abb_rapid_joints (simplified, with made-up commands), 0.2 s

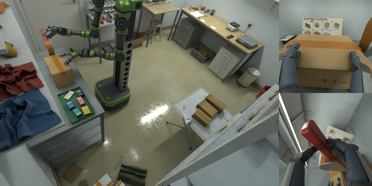R joints 27 3 92 127 -60 59, 646 -306 325, 93 35 -9, 0 -23 -97, 17, tips 0 -20 145, 12 10 143, -12 18 146. L joints -30 -8 104 23 -20 72, 588 -6 227, 97 5 -22, 4 -100 -7, 126, tips 0 75 146, 12 -74 147, -12 -74 146. Torso joints 715. Base. Camera 809 1331 1333, -46 -43 -77, -81 57 16
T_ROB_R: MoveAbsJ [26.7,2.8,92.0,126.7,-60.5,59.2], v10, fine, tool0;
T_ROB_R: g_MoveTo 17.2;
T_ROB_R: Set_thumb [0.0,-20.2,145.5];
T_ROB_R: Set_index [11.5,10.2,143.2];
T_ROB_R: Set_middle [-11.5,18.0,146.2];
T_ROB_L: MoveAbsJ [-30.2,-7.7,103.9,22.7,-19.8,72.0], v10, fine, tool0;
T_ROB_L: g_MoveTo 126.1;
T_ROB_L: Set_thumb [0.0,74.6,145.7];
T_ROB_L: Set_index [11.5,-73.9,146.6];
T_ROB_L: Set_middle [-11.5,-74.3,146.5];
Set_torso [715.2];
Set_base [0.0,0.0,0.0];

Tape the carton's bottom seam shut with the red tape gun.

T_ROB_R: MoveAbsJ [26.2,2.9,86.7,130.2,-62.7,55.2], v150, fine, tool0;
T_ROB_R: g_MoveTo 1.8;
T_ROB_R: Set_thumb [0.0,13.5,128.0];
T_ROB_R: Set_index [11.5,-9.5,133.7];
T_ROB_R: Set_middle [-11.5,-12.4,132.6];
T_ROB_L: MoveAbsJ [-30.3,-7.6,103.4,21.3,-20.1,73.2], v30, fine, tool0;
T_ROB_L: Set_thumb [0.0,73.7,146.1];
T_ROB_L: Set_index [11.5,-73.3,147.5];
T_ROB_L: Set_middle [-11.5,-70.3,147.9];
Set_base [0.1,0.1,0.0];
